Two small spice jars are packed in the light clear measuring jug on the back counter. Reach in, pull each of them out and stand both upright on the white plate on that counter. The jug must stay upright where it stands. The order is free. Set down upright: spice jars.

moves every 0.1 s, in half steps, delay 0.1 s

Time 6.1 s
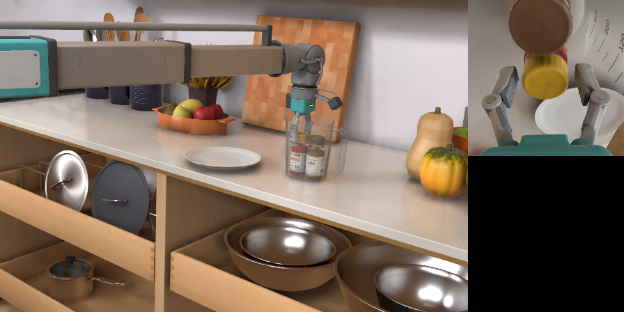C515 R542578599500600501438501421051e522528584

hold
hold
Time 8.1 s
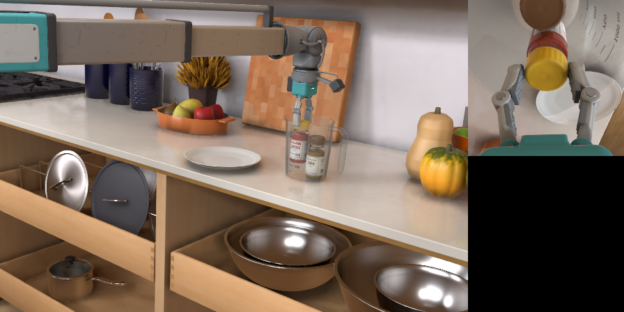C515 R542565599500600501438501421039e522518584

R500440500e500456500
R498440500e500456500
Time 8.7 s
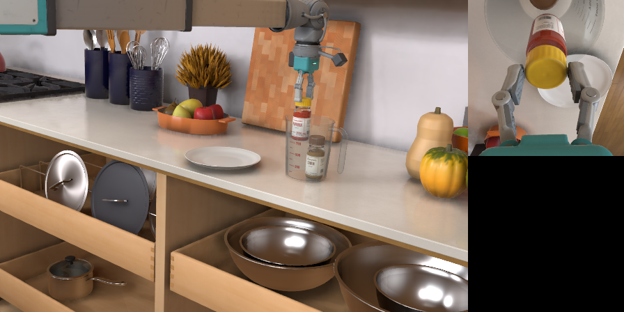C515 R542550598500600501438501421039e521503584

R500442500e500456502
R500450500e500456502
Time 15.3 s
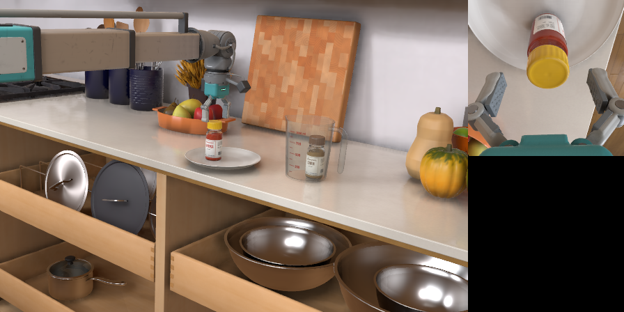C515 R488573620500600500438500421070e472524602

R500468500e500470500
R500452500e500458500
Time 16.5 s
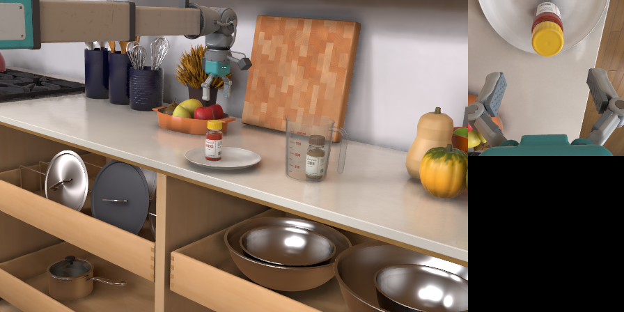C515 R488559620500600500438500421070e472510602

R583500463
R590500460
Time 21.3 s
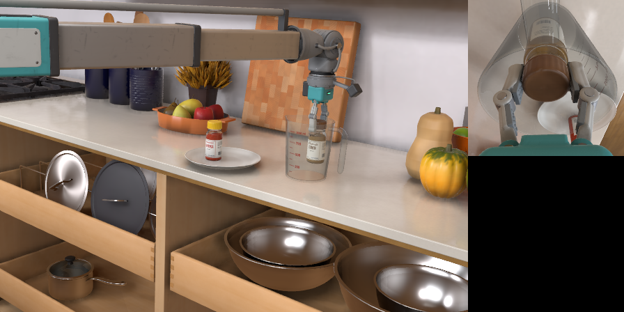C515 R550567592501600500438500421037e530519579

R500442500e500456498
R498440500e500456498
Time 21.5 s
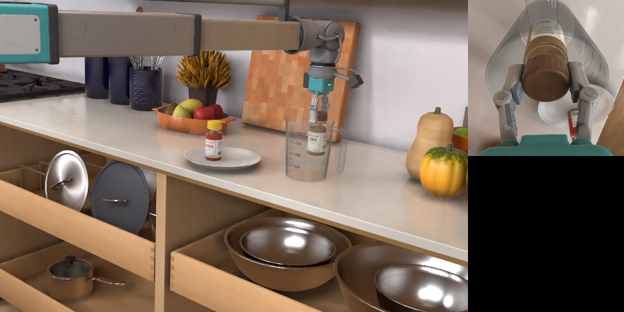C515 R551562592501600500438500421037e530514579

R498440500e500456498
R500440500e500456498
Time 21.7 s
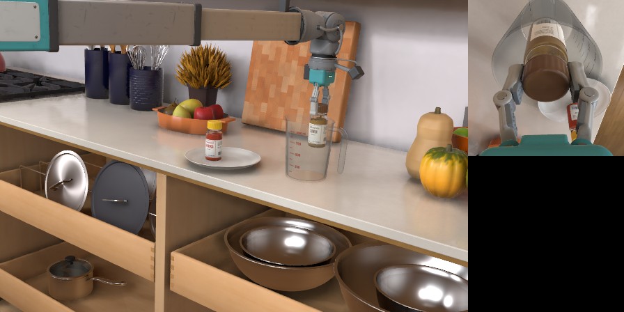C515 R550557592501600500438500421037e530509579

R500442500e502456498
R500440500e500456498
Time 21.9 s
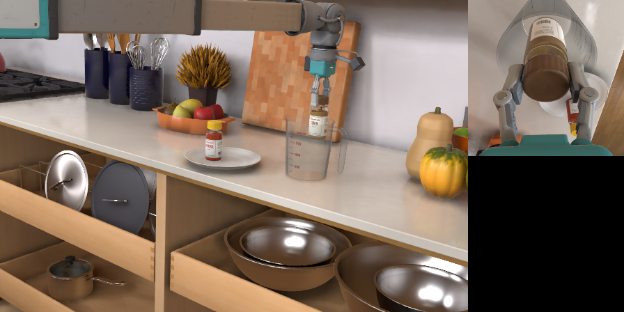C515 R550552592501600500438500421037e530504579

R500442500e500456498
R500446500e500456498
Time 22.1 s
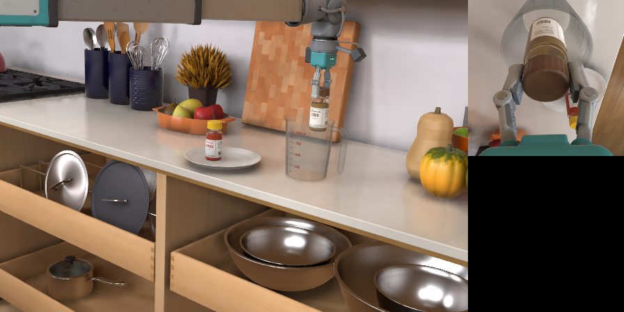C515 R550547592501600500438500421037e530499579

R498456500e500458498
R498472500e500474498
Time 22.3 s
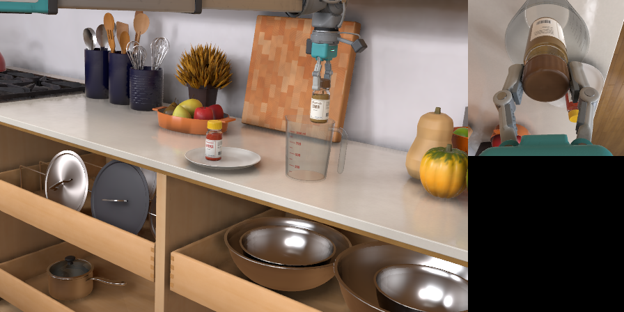C515 R550542592501600500438500421037e530494579

R500490500
hold
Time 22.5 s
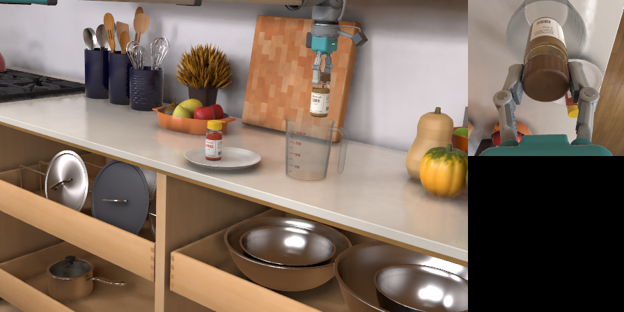C515 R550539592501600500438500421037e530491579

hold
hold
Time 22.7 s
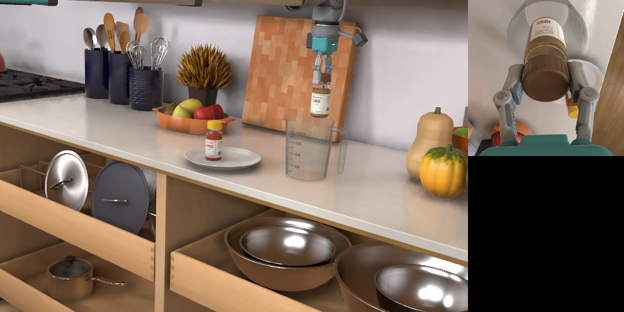C515 R551540592501600500438500421037e530491579

hold
hold
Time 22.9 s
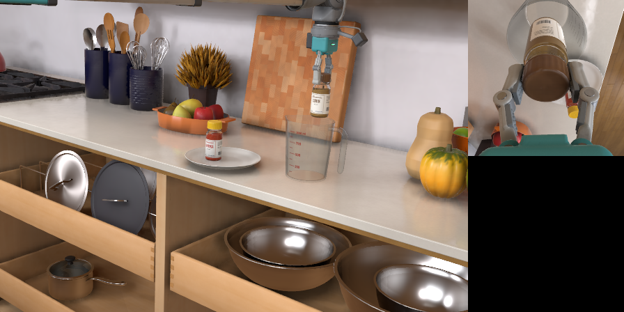C515 R550540592501600500438500421037e530491579

R472498510
R440498521502500502500
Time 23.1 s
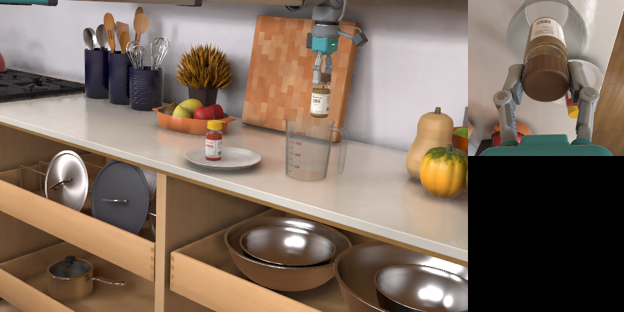C515 R550540592501600500438500421037e530491579

R416498531
R407500533
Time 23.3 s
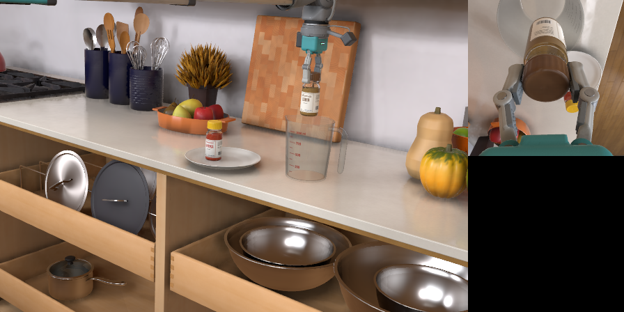C515 R542539595500600500438500421037e524491580

R405500535
R405500535
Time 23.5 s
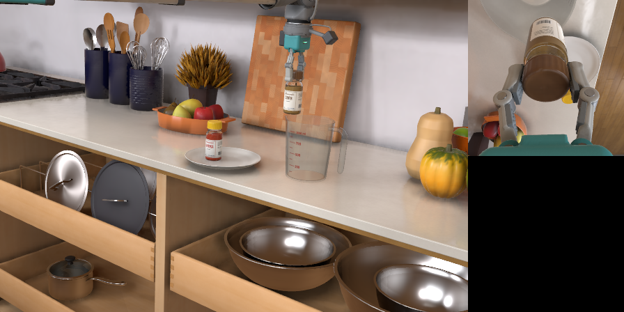C515 R532540599500600500438500421037e515491583

R403498535
R405498535
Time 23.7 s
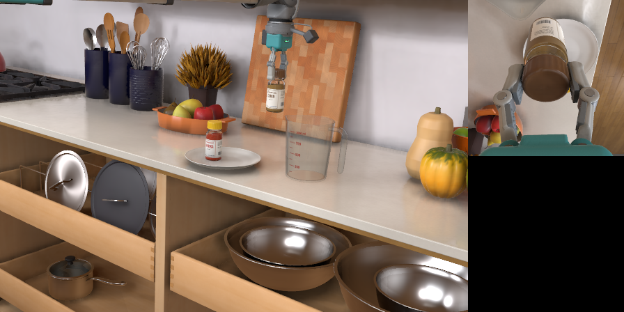C515 R522540602500600500438500421037e506491586

R409498534
R416500533
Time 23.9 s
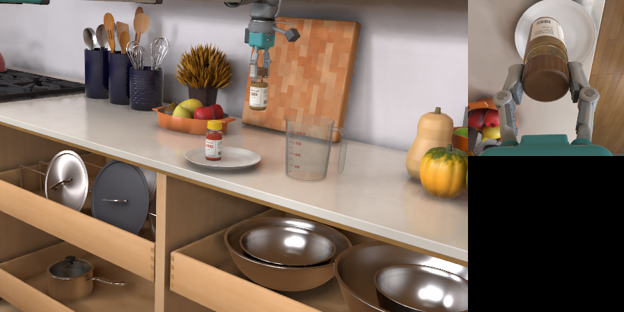C515 R512539606500600500438500421037e496491589

R433500525
R453500517
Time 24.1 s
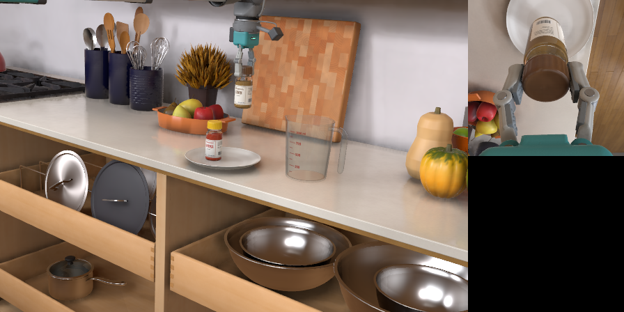C515 R503540610500600500438500421037e487491592

R474498508
hold
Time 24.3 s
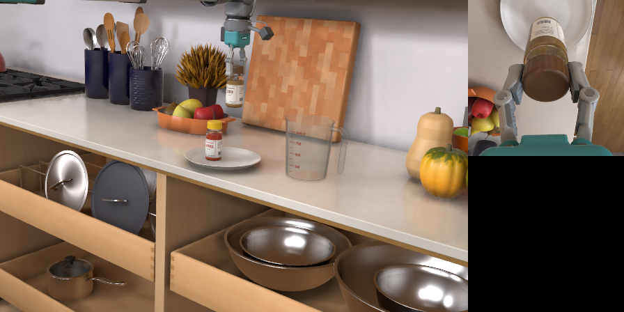C515 R499540611500600500438500421037e482491594

R500500500
hold
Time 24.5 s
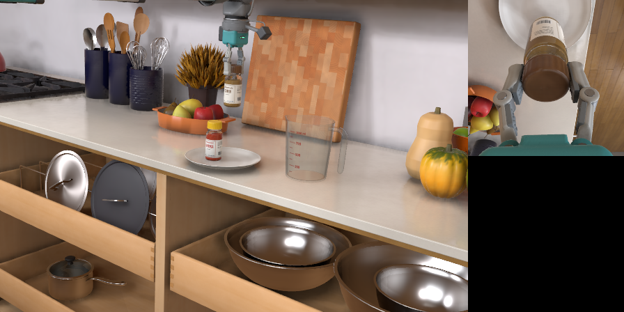C515 R498539611500600500438500421037e481491594

hold
hold
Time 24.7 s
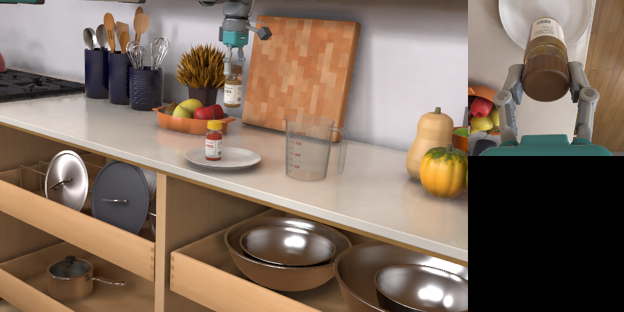C515 R498540611499600501438500421037e481491594

R500502500
R500510500e500512500
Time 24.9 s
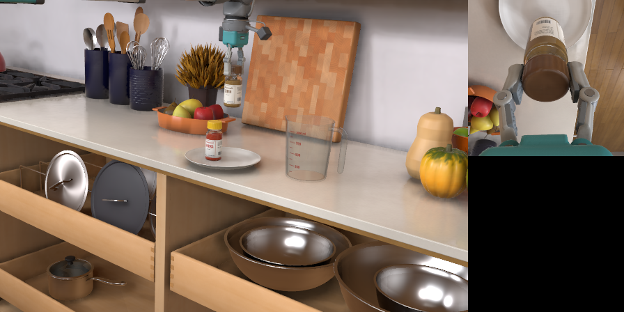C515 R498540611499600501438500421037e481491594

R500524500e500526500
R500538498e500538500
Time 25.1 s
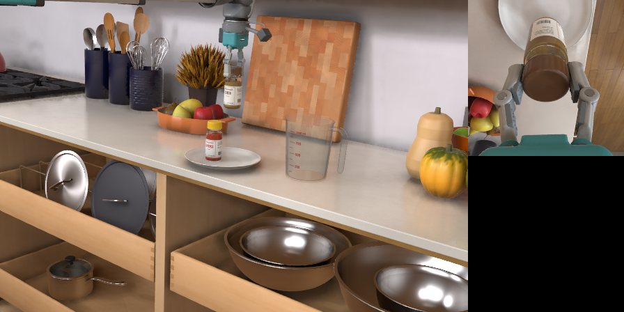C515 R498541612499600501438500421037e481492594

R500550498e500544500
R500558500e500546500
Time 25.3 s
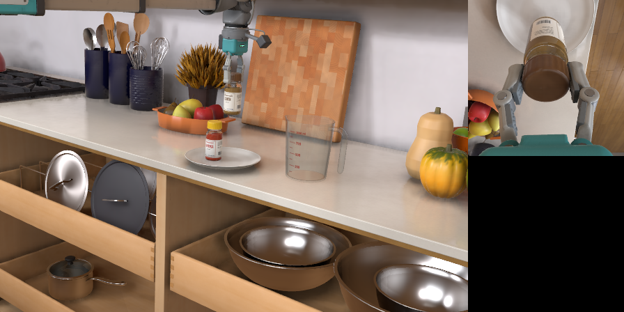C515 R498546611500600500438500421037e481495594

R500556500e500544502
R500554500e500544500
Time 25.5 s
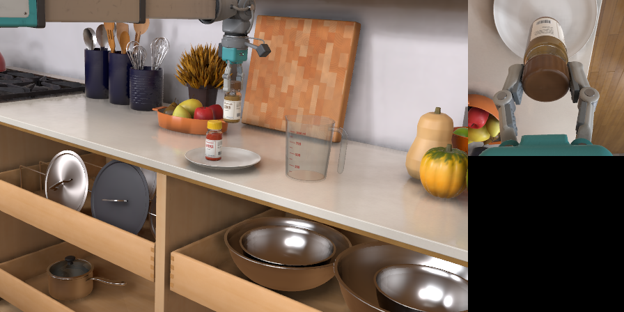C515 R498551611500600500438500421037e481501594

R500556500e500544500
R500556500e500544500
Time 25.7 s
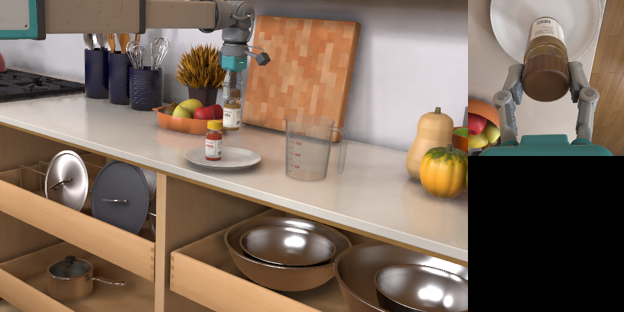C515 R498556611500600500438500421037e481506594

R500554500e500544500
R500554500e500544500
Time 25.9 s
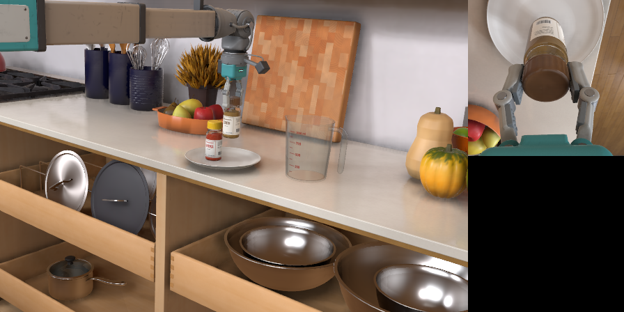C515 R498561611499600500438500421037e481511594

R500556498e500544500
R500554498e498544500
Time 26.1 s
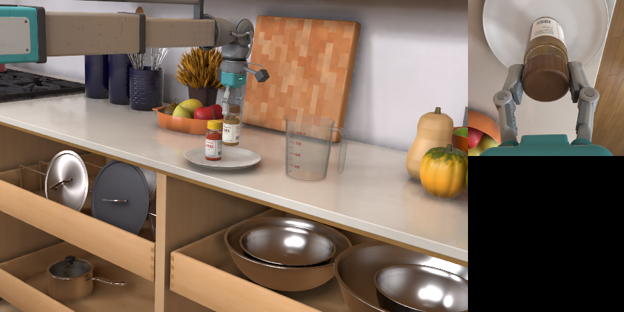C515 R498566612499600500438500421037e482516594

R500554500e498544500
R500550500e500544502
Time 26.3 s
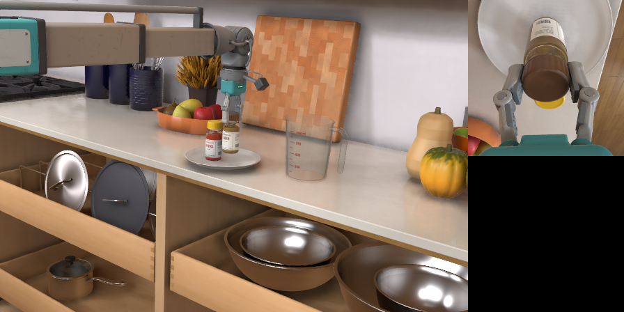C515 R498571611500600500438500421037e482521594

R500540500e498542500
R500524500e498524500
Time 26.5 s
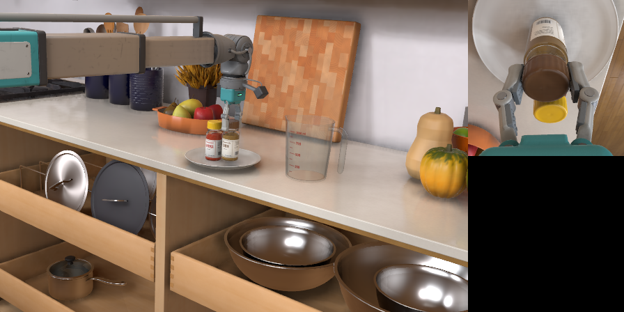C515 R498576611500600500438500421037e482526594

hold
hold
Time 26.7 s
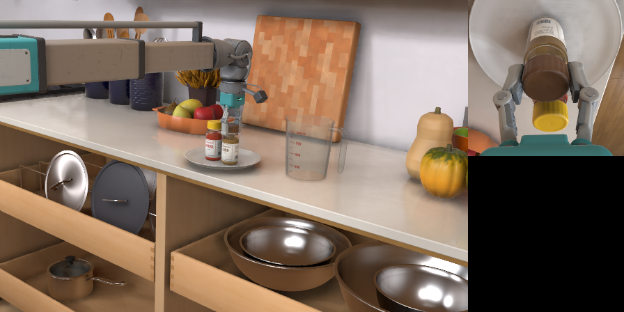C515 R498577611500600501438501421037e482529594

hold
hold
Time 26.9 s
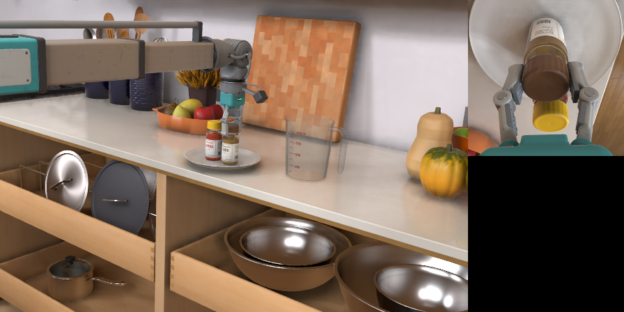C515 R498577612500600501438500421037e482529594

R500502498500500500533
hold
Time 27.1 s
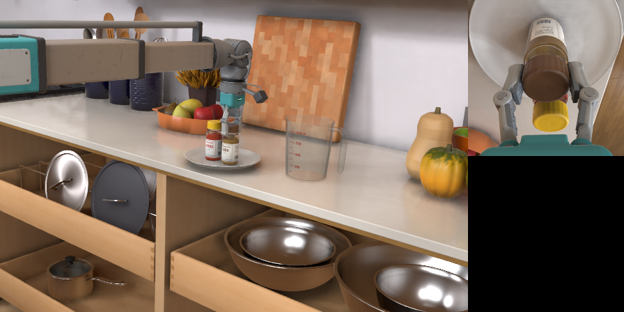C515 R498577612500600501438500421037e482529594

hold
hold
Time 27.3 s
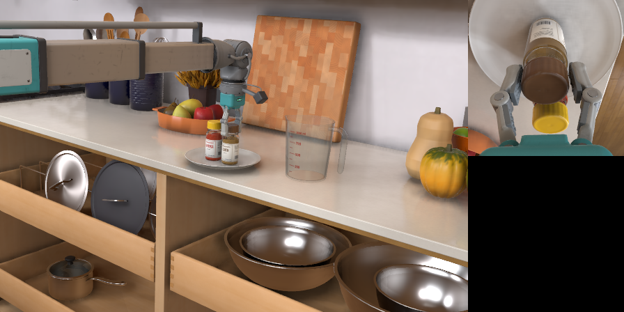C515 R498578611500600501438500421044e481529594

hold
hold
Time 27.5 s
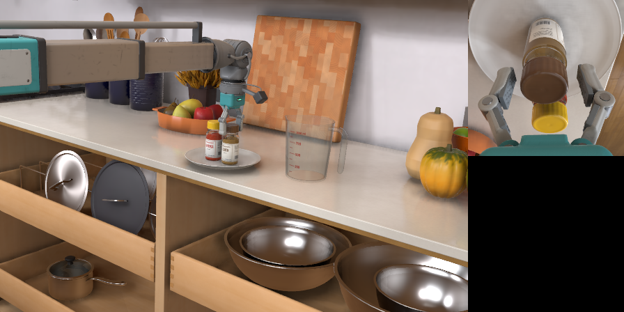C515 R498578611500600501438500421059e481529594

hold
hold
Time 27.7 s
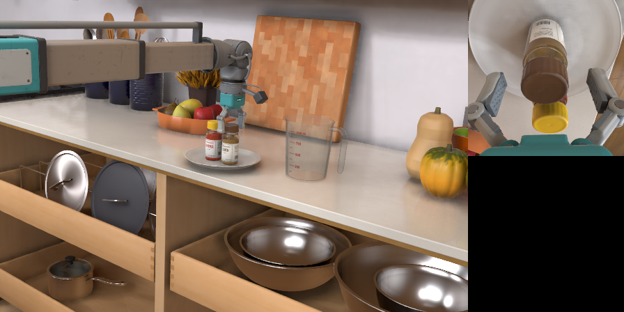C515 R498578611500600501438500421070e481529594

hold
hold
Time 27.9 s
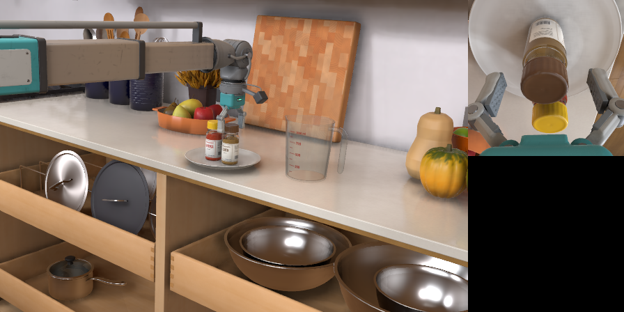C515 R498578611500600501438500421070e481529594

R500496500
R500488500e500488502
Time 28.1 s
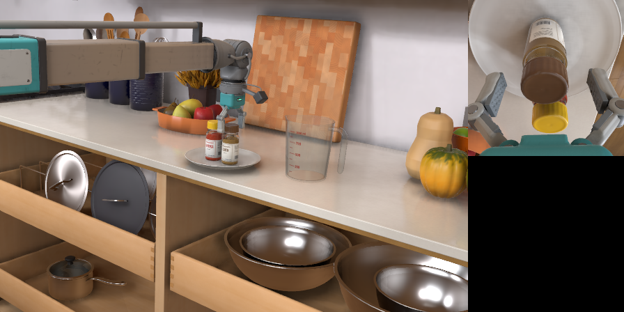C515 R498577611500600501438500421070e481529594

R500472500e500474502
R500458500e500460502
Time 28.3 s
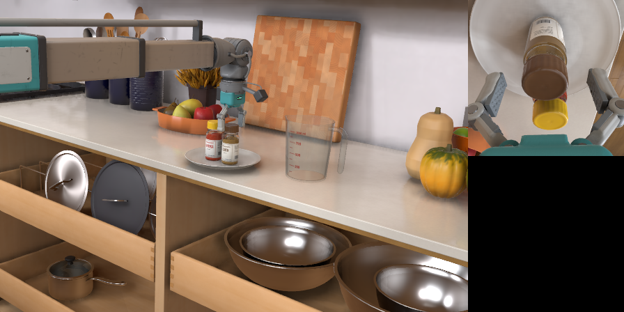C515 R498576611500600501438500421070e481528594

R500446500e500454500
R500440500e500454500
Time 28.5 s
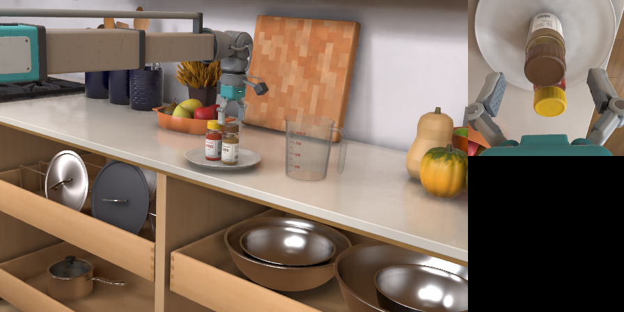C515 R498571611500600501438500421070e481524594

R500442500e500456500
R500442500e500456500
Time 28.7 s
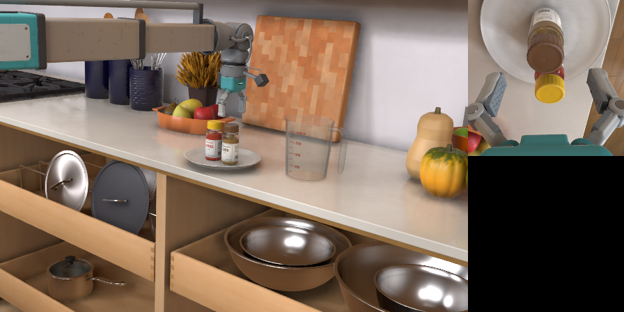C515 R498566611500600501438500421070e481518594

R500442500e500456500
R500442500e500456500
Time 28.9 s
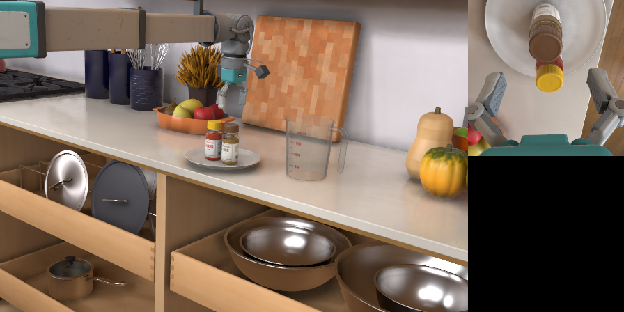C515 R498561611500600501438500421070e481513594

R500442500e500456500
R500444500e500456500
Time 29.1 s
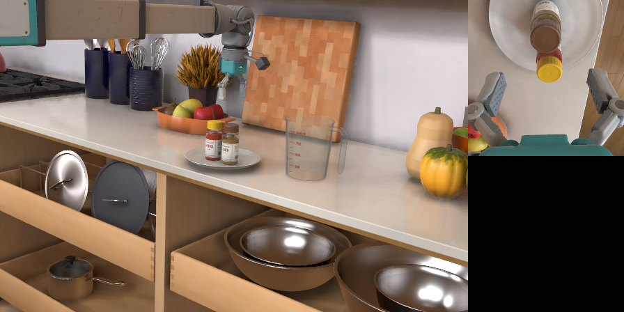C515 R498556611500600501438500421070e481508594

R500450500e500456500
R500464500e500464500
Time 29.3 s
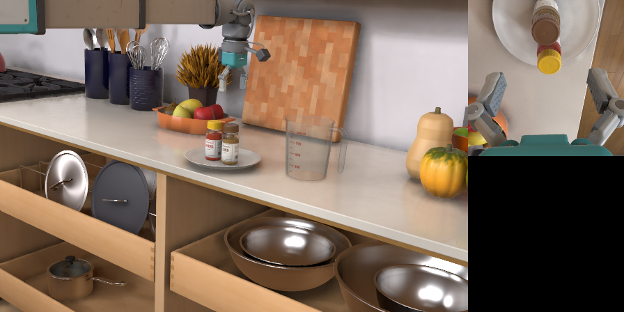C515 R498551611500600501438500421070e481503594

hold
hold
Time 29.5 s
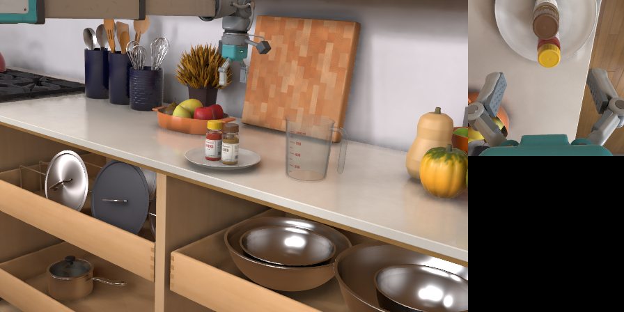C515 R498547611500600501438500421070e481499594

hold
hold
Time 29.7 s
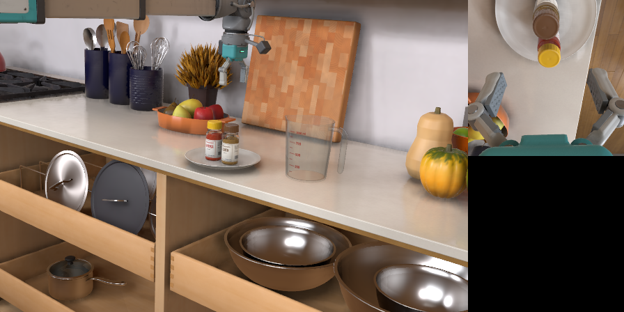C515 R498548612500600501438500421070e481499594

hold
hold
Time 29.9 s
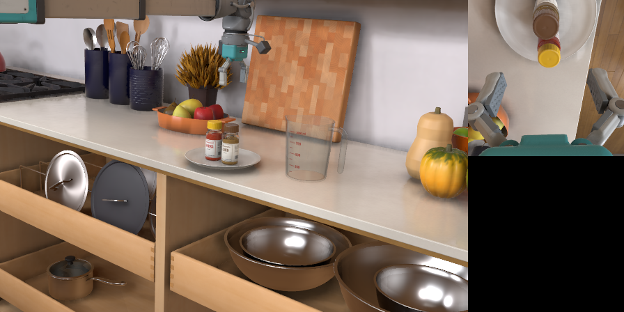C515 R498548612500600501438500421070e481499594

hold
hold
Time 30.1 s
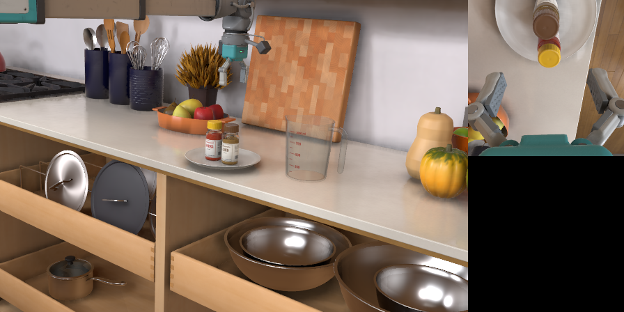C515 R498548612500600501438500421070e481499594

hold
hold
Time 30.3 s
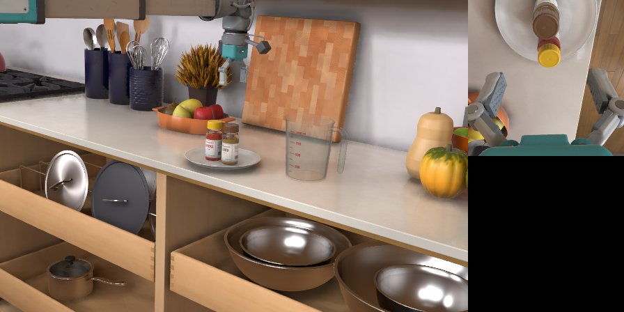C515 R498548612500600501438500421070e481499594

hold
hold
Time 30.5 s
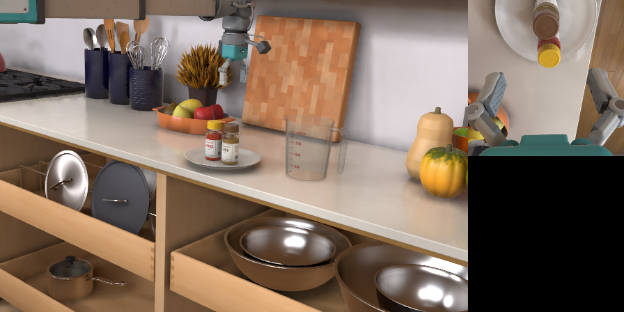C515 R498548612500600501438500421070e481499594

hold
hold
